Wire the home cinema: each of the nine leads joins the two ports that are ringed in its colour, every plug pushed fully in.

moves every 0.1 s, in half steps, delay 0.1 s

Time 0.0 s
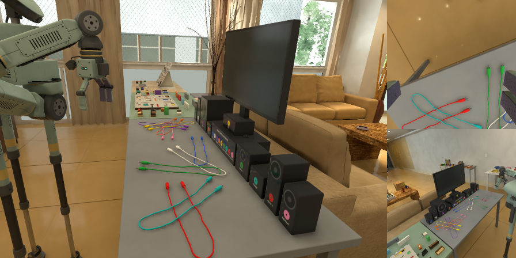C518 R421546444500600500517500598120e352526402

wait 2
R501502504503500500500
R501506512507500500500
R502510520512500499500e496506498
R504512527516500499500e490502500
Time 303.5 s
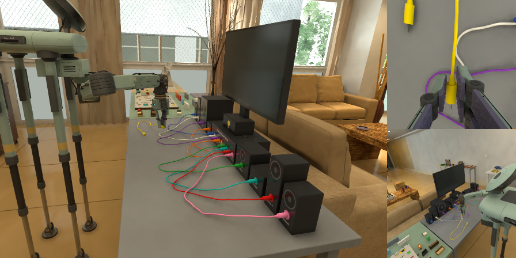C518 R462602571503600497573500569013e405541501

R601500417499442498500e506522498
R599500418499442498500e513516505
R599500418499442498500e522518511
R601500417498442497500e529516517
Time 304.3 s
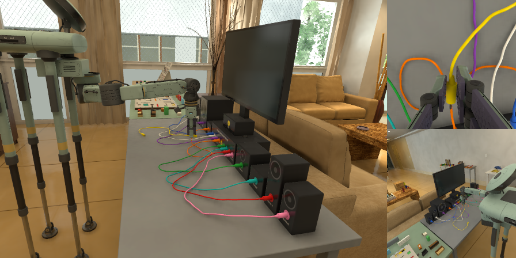C518 R502602537504600501498499600013e415549507

R576524466498470497500e557514553
R562530491498486497500
R551526506
R537516508
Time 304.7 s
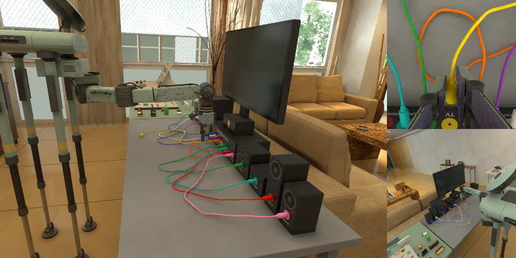C518 R519606529504600502475499597013e427552518

R522506507
hold
hold
R500500500
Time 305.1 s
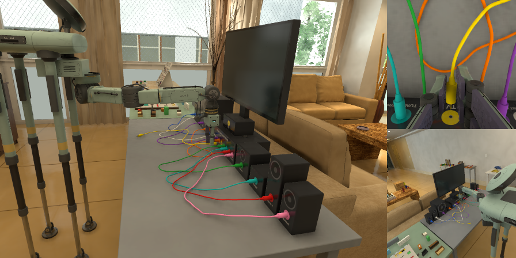C518 R524608530505600501475500597013e431554524

R501500502
R510500503
R516500506
R516502506
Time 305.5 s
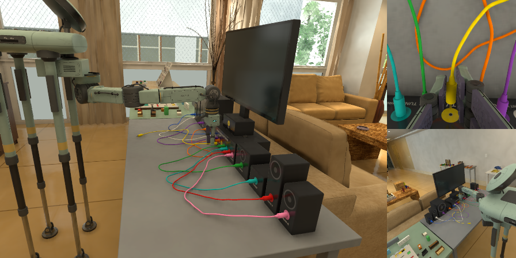C518 R525608531505600502475500597013e432554525

R515500504
R519498503
R523500506
R525500507
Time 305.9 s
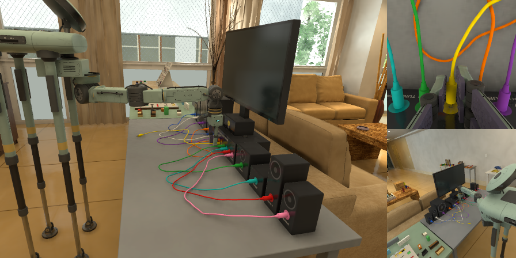C518 R529608532504600502475500597013e437554533

R524500510
R521500509499500496500
hold
hold
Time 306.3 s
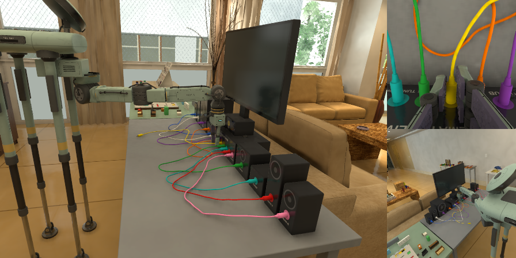C518 R531608532503600501475500597013e439554538

R507500503
R501500502502500496513
R500500500
hold
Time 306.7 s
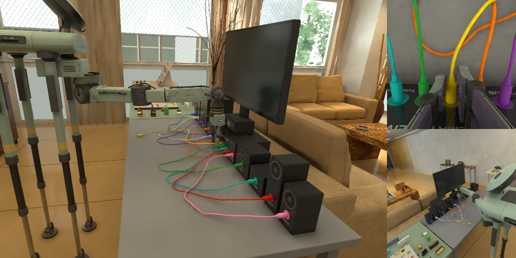C518 R531608532505600501475500597020e438554535

hold
R497498500
R493482500500498500500
R486466500500494500500
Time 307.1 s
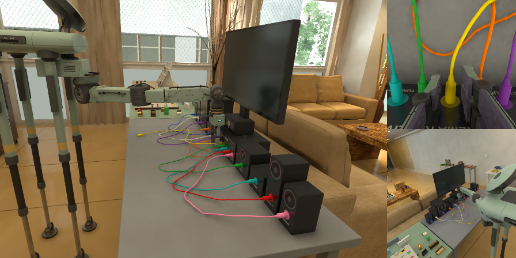C518 R530607532505600502474500597026e437554534

R469460507500476500500e468474454
R448466517500456500500
R438480524500444500500
R437494529501436502500
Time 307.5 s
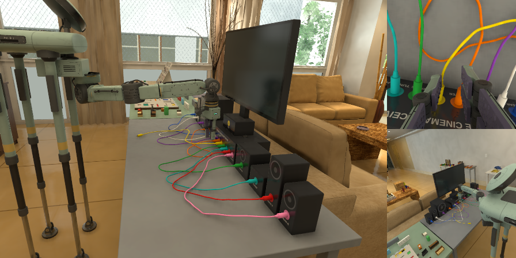C518 R522600535505600502453501588026e431550525

R439502531501434502500e458504451
R439500531501434502500e460500457
R436500530501432502500e464500462
R439500531501434502500
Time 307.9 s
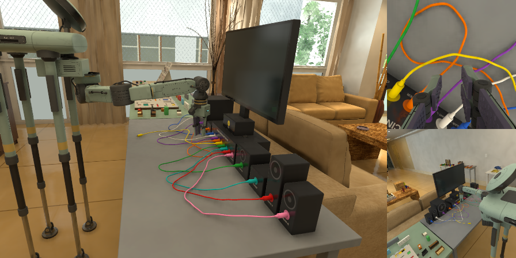C518 R509599541504600504417501556026e422550513

R437502532501432502500
R436500530501432502500
R436500530501432502500e471502476
R440502530501434502500
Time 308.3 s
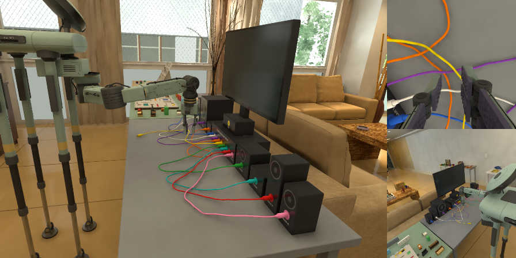C518 R495600548501600505400501510026e415551506

R439502531500432503500
R440500530500434503500
R439500531501434502500e480504485
R437500529501434502500e481500487
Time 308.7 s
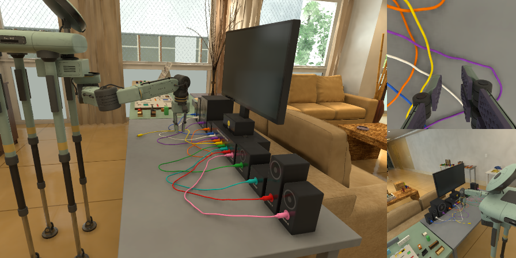C518 R480600555498600505411500455026e408553502

R437500529501434502500e481506487
R439500531501434502500e485512489
R440500530501434502500e486506490
R439500531501434502500e483474493
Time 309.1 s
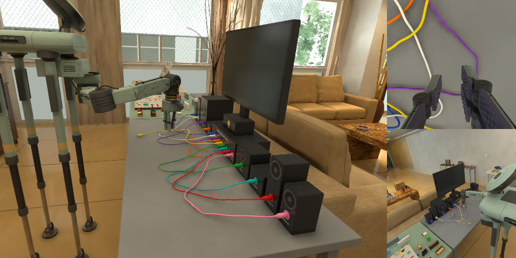C518 R467600562496600503443500418026e405554499

R436500530500434503500e483470493
R437500529498434501500e488492494
R440500530501434502500e494510495
R440500530501434502500e494506495
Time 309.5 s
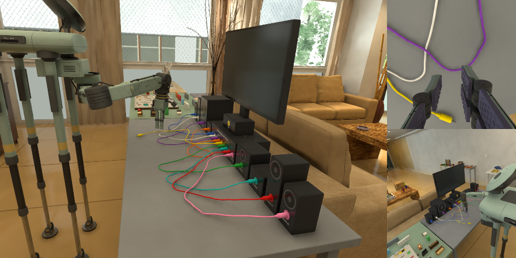C518 R455600568495600500484500401026e402550498

R440502530501436502500e492478499
R439508528501436502500e494480502
R437512529500434500500e497498500
R437518529500434500500e504514502
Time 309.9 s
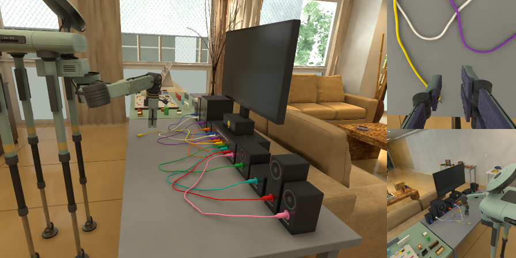C518 R440601575495600498538500408026e400549497

R443524527500438503500
R450526523500446503500
R462522519501460502500
R475516513501474502500
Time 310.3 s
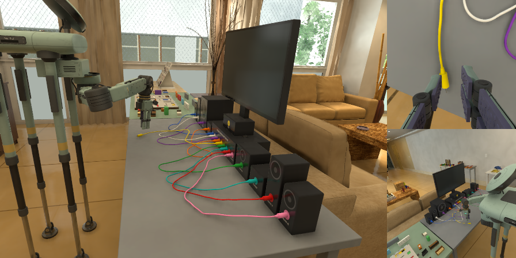C518 R429606580496600495571500430026e402553498

R489508505500488500500
hold
hold
R497512500501498502500
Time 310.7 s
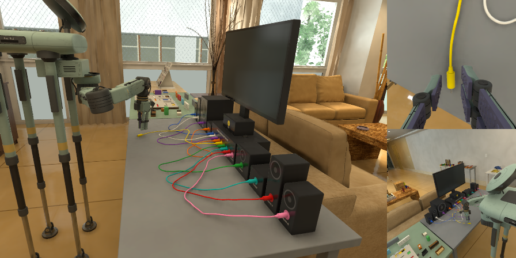C518 R428607581496600495575499434026e403554498

R495528496501496502500e492508496
R495540496500496500500e493516493
R498542497e497522495
R499534498e497518500
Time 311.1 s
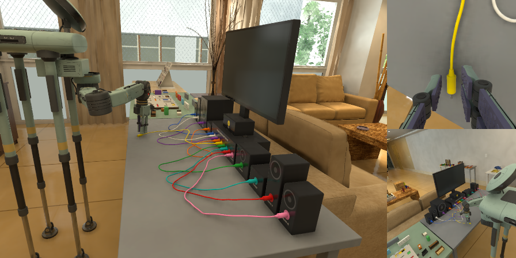C518 R427615580496600495577500436026e402558497

R500524500e498512497
R500512500e500506500
R500504500500500500474
hold
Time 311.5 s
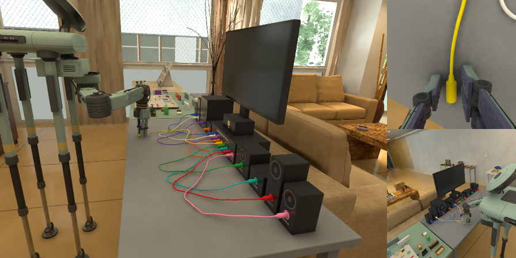C518 R427618580497600495577500436026e401559497

hold
hold
hold
hold
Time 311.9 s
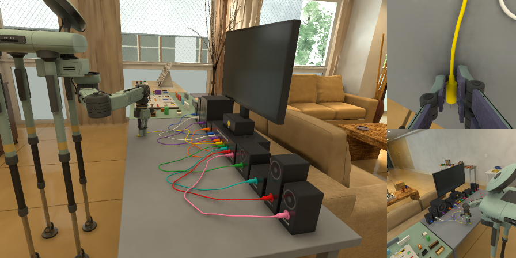C518 R427618580497600495577499436013e401559497

hold
hold
R498488501
R498468501
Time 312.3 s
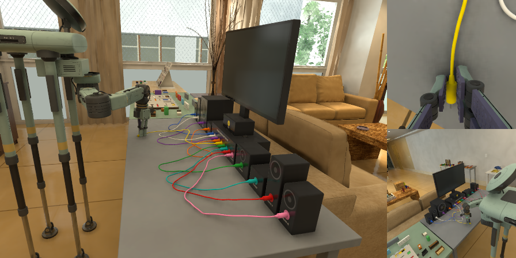C518 R427617580496600495577500436013e401559497

R500448500
R500438500
R500444500
R500462500e498472501
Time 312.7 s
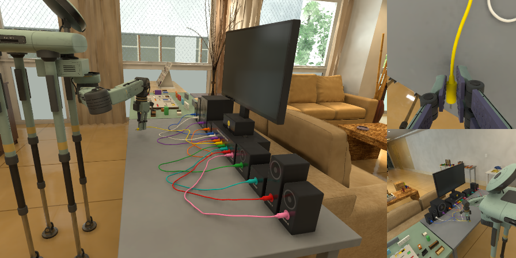C518 R427606580496600495577500436013e401555497

R501480502e501484502
Re502494503
R500500500
hold
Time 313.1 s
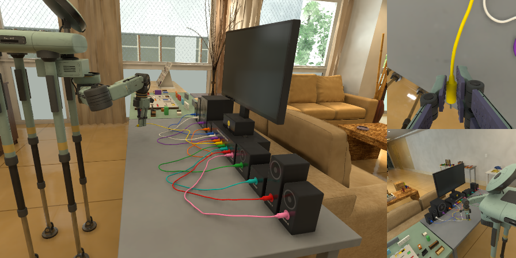C518 R427603580496600495577500436013e402551498

hold
hold
B500498500
B501493500
B502487500
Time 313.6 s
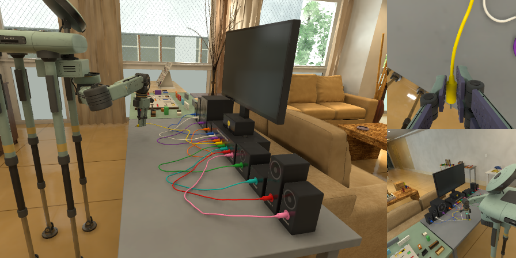C518 R427603580496600495577500436013e401551497

B503480500
B503474500
B504469500
B505465500
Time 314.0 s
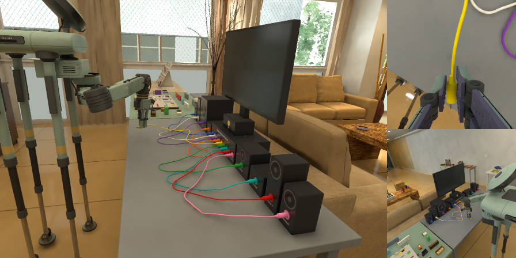C518 R430603571496600495577500436013e406551486

B505462500
B505460501
B505460501
B505461500
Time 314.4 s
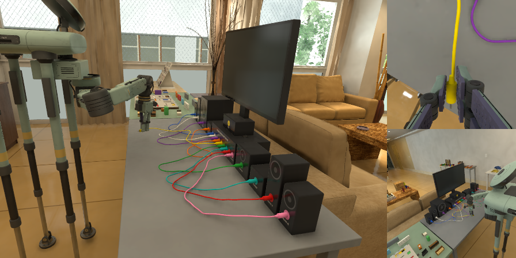C518 R436603555496600495577500436013e412551471

B505462500
B505466500
B504470500
B503476500
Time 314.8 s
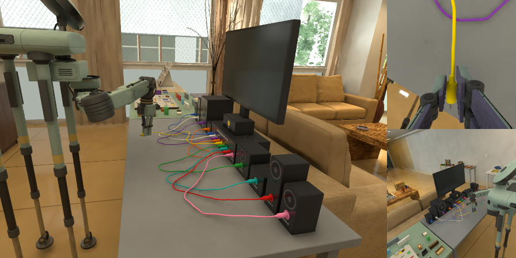C518 R442603540496600495577500436013e417551456

B502481500
B501488500
B501494500
hold
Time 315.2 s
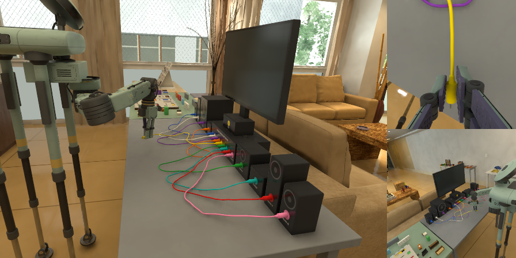C518 R444603533496600495577500436013e419551451

hold
hold
hold
R507498500500510500500
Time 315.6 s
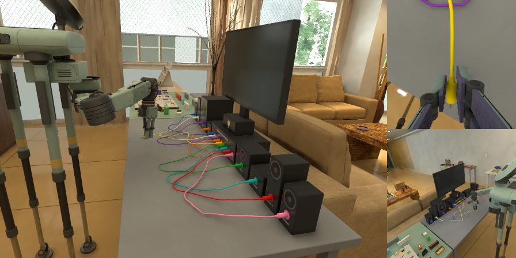C518 R445603533496600495577500436013e419551451

R514494500500522500500
R526490499500536500500
R533488499500548500500e503480505
R540486499500558500500e505476507
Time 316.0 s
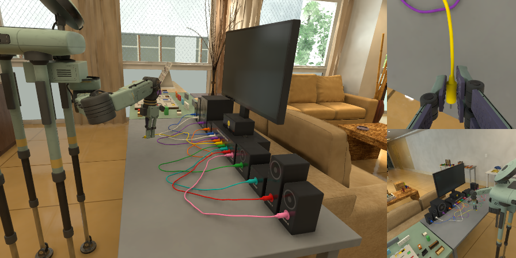C518 R449601533495600496562500422013e420549451

R545484498500562497500e503472508
R546484499500564497500e506476508
R545484498500562500500e507476510
R545484498500564500500e504472509
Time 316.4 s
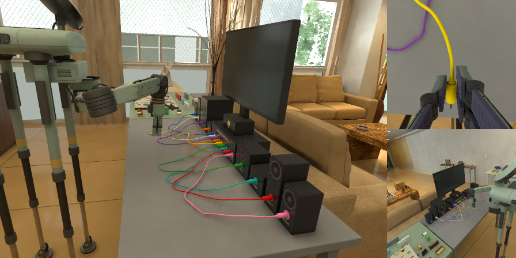C518 R458598533494600499520500402013e421543453

R548484498499566498500e505470511
R546484499499566498500e508476511
R548484498502566499500e506476513
R545484498502564499500e505478511
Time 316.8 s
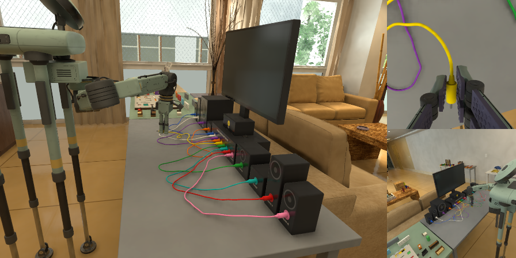C518 R468594532494600502471500404013e423537456

R545484498499564498500e508474514
R545484498499566498500e509474516
R545484498500566500500e509474516
R548482498502564499500e511480516
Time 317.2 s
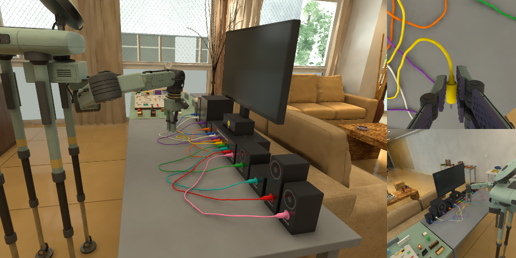C518 R478591532496600504429500429013e425532459

R548484498499564498500e518504512
R545484498499566498500e519506513
R545484498500566500500e514488517
R548484498500566500500e519496516
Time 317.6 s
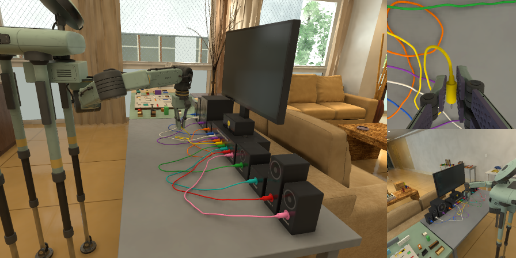C518 R487588531498600505406500465013e428532461

R546484499499566498500e523508516
R545486498499564498500
R545484498500564500500
R547482497500566500500
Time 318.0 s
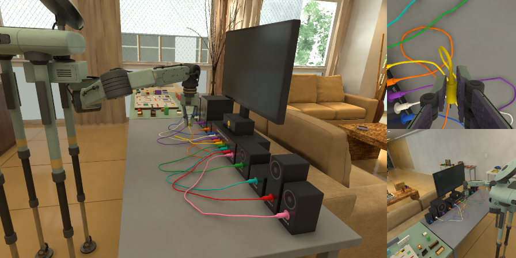C518 R497584531500600505401500513013e432532465

R548482498499566498500e522500521
R548484498499566498500
R546486499499564498500
R545484498499564498500
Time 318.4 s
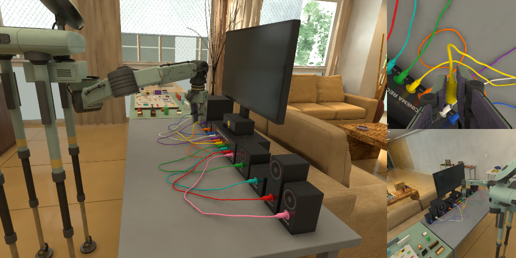C518 R509580530503600504423500564013e438530472

R548486498500564497500e520484532
R550492499502562499500
R554496501500556500500e532514536
R554512504499540498500e539528534
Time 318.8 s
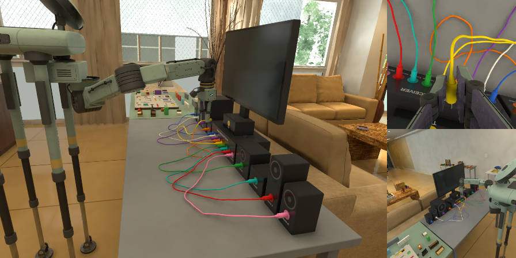C518 R520578530505600503461499592013e444529479

R553526509499524498500e534526535
R546524509e529516534
R535512508
R519506503
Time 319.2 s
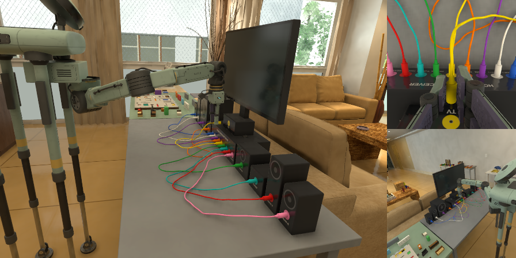C518 R530581532505600501476500597013e450534487

hold
R500500500
hold
hold
